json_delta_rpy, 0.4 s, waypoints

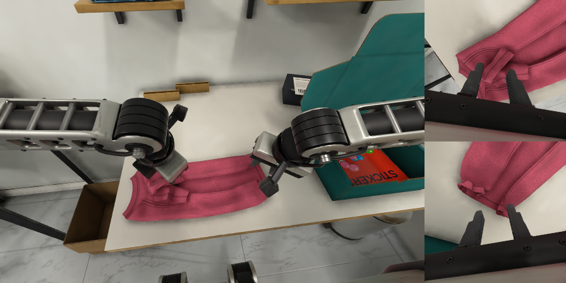R 342 -174 856, 34 6 -94, 46 86 22, 39. L 358 67 872, 28 5 -96, -70 -67 -24, 39. Base. Head -8 50. Camera 116 -11 1246, 64 -9 -77, -14 -99 0

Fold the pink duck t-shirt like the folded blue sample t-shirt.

{"right": {"position": {"x": -27.5, "y": 5.5, "z": -19.6}, "rotation": {"roll": -8.2, "pitch": 6.3, "yaw": 20.1}, "grip": 0.38}, "left": {"position": {"x": 39.9, "y": -62.0, "z": 1.8}, "rotation": {"roll": -3.5, "pitch": 10.7, "yaw": 20.0}}}
